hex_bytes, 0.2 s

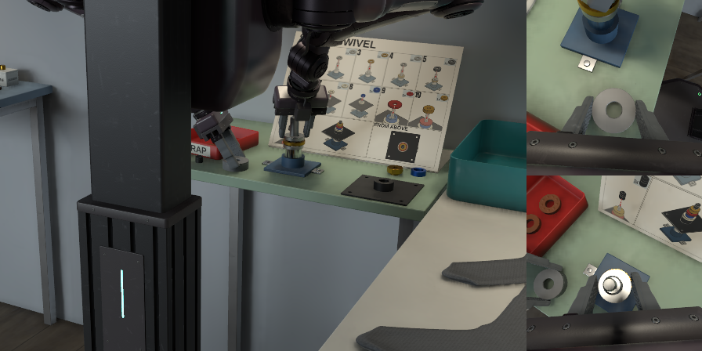R 82 473 1730, -8 85 51, 99 0 16, 45. L -47 538 1721, 51 85 -9, -17 0 -99, 56. Base. Camera 560, 1 32 95, 100 -3 0

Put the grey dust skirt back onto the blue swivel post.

7EF7FB80F8008008006B18047FE7FC80080080093D800800800
